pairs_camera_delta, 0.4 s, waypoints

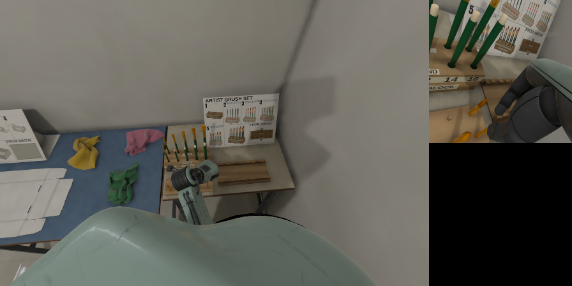R -41 166 864, 0 58 82, 63 -64 45, 5, tips 20 39 149, 21 74 150, 8 52 89, -13 48 79. Base. Head 40 54. Camera 1677, 0 -58 -81

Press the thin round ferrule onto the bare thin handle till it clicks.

position x=+6 y=+12 z=+7 rotation rx=+0.0 ry=+0.4 rz=+0.5 thumb thumb_x=+0 thumb_y=+1 thumb_z=+0 index index_x=+0 index_y=+0 index_z=+0 middle middle_x=+0 middle_y=+0 middle_z=+0 ring ring_x=+0 ring_y=+0 ring_z=+0 | base forward=+0 left=+0 turn_left=+0.0 | head pan=-0.1 tilt=+0.0
